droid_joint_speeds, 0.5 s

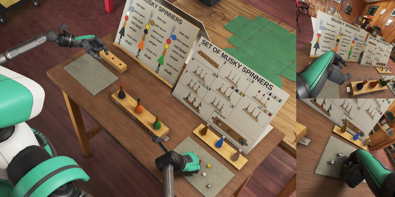R joints 63 70 -86 112 -148 57 -103, 483 -299 1, 0 0 -100, 97 -25 0, 2, tips 18 34 106, 18 58 107, 7 44 68, -10 40 61, -21 40 55. L joints 17 60 -12 99 101 -41 27, 541 257 178, 12 -86 -50, -99 -13 -1, 14, tips 15 -27 124, 15 -68 126, 6 -43 74, -10 -40 66, -21 -39 60. Torso joints 311. Base. Camera -10 -590 1181, 42 43 -80, 72 -69 1

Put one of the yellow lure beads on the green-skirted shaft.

[0.12, 0.08, 0.09, 0.14, 0.18, 0.15, -0.11, 0.99, 0.000, 0.000, 0.000, 0.000, 0.000, 0.000, 0.000, 0.000, -0.006, 0.000, 0.000, -0.002, -0.001, 0.003, -0.005, 0.00, 0.00, 0.00, 0.00, 0.00, 0.00, 0.00, 0.85, 0.000, 0.000, 0.000, 0.000, 0.000, 0.000, 0.000, 0.000, 0.000, 0.000, 0.000, 0.000, 0.000, 0.000, 0.000, 0.000, 0.000, 0.000, 0.000]
